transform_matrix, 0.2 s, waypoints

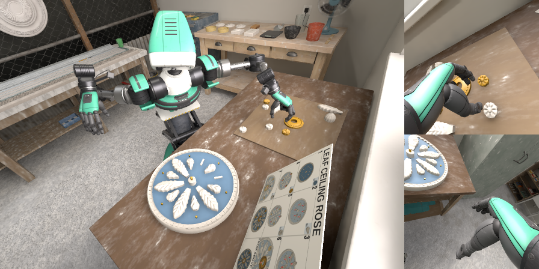R 284 -414 1021, -2 2 -100, 93 -36 -2, 96, tips 15 -12 123, 21 106 124, 4 107 126, -12 107 121, -28 104 102. L 564 357 886, 4 -8 -100, -79 -62 2, 52, tips 15 -13 124, 24 -80 125, 6 -80 125, -10 -40 66, -21 -39 59. Base. Camera 1060 -273 1486, -68 27 -68, 46 88 -10
right matrix: 0.357 0.934 -0.015 0.284 0.934 -0.357 0.016 -0.414 0.010 -0.020 -1.000 1.021; gripper: 0.096; thumb: 0.015 -0.012 0.123; index: 0.021 0.106 0.124; middle: 0.004 0.107 0.126; ring: -0.012 0.107 0.121; little: -0.028 0.104 0.102
left matrix: 0.614 -0.788 0.042 0.564 -0.784 -0.616 -0.083 0.357 0.091 0.018 -0.996 0.886; gripper: 0.052; thumb: 0.015 -0.013 0.124; index: 0.024 -0.080 0.125; middle: 0.006 -0.080 0.125; ring: -0.010 -0.040 0.066; little: -0.021 -0.039 0.059
base: 0.000 0.000 0.000

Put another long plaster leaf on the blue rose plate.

right matrix: 0.357 0.934 -0.016 0.284 0.934 -0.357 0.016 -0.414 0.010 -0.021 -1.000 1.021; little: -0.028 0.104 0.103
left matrix: 0.732 -0.678 0.062 0.568 -0.675 -0.735 -0.070 0.400 0.093 0.009 -0.996 0.885; middle: 0.006 -0.081 0.125
